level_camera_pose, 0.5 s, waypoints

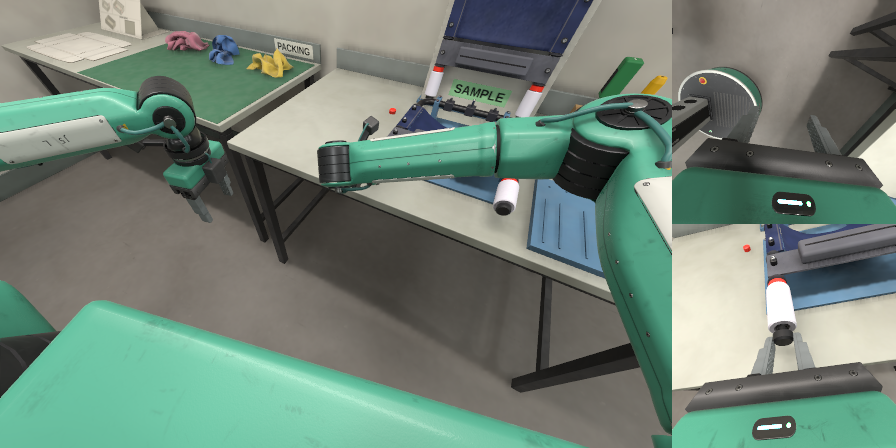R 89 420 530, 41 59 70, 86 -1 -50, 28. L -256 397 383, 0 100 0, 27 0 96, 72. Base. Head 15 51. Camera 1292, 0 77 63, 100 0 0
R522605382541559570586499450028 L436599346500600500527500596072 B500500500 E500500

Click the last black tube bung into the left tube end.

R526606388542558570586499449000 L436600346500600501527500596072
